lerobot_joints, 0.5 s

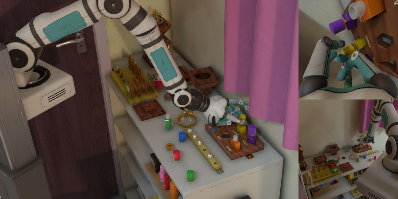R joints 47 58 100 -10 -36 -103, 571 -503 85, 65 -53 -55, 47 84 -26, 30, tips 0 -26 147, -21 7 87, -9 -14 111, -15 21 147, -39 -13 146. Torso joints 766. Base. Camera -594 -1286 1115, 57 61 -55, 69 -72 -8
{"j1.pos": 46.7, "j2.pos": 58.4, "j3.pos": 99.9, "j4.pos": -10.4, "j5.pos": -35.5, "j6.pos": -103.5, "grip.pos": 19, "thumb_x.pos": 0.0, "thumb_y.pos": -26.2, "thumb_z.pos": 146.5, "index_x.pos": -21.5, "index_y.pos": 7.3, "index_z.pos": 87.2, "middle_x.pos": -9.5, "middle_y.pos": -14.0, "middle_z.pos": 111.5, "ring_x.pos": -15.5, "ring_y.pos": 21.1, "ring_z.pos": 146.6, "little_x.pos": -38.7, "little_y.pos": -13.0, "little_z.pos": 146.5, "t1.pos": 766.2, "forward.pos": 0.0, "left.pos": 0.0, "turn_left.pos": 0.0}

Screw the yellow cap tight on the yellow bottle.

{"j1.pos": 56.4, "j2.pos": 62.2, "j3.pos": 90.5, "j4.pos": -62.8, "j5.pos": -40.6, "j6.pos": -79.1, "grip.pos": 20, "thumb_x.pos": 0.0, "thumb_y.pos": -26.6, "thumb_z.pos": 145.7, "index_x.pos": -20.1, "index_y.pos": 6.6, "index_z.pos": 93.4, "middle_x.pos": -11.5, "middle_y.pos": -16.4, "middle_z.pos": 104.8, "ring_x.pos": -16.1, "ring_y.pos": 22.0, "ring_z.pos": 146.0, "little_x.pos": -38.6, "little_y.pos": -13.0, "little_z.pos": 146.4, "t1.pos": 766.1, "forward.pos": 0.0, "left.pos": 0.0, "turn_left.pos": 0.0}
